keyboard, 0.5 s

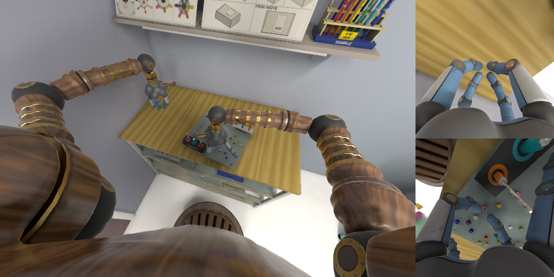R 41 742 415, 0 100 0, 51 0 86, 20, tips 0 -20 163, 144 0 159, 0 20 163, -144 0 160. L -303 658 680, 0 100 0, 87 0 -49, 19, tips 0 20 179, 20 0 179, 0 -19 179, -19 0 179. Base. Camera 1619, 0 84 54, 100 0 0

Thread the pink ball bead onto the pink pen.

R> f22 w1 x5 thumb 0 4 0 middle 0 -4 0 ring 2 0 1 L> x1
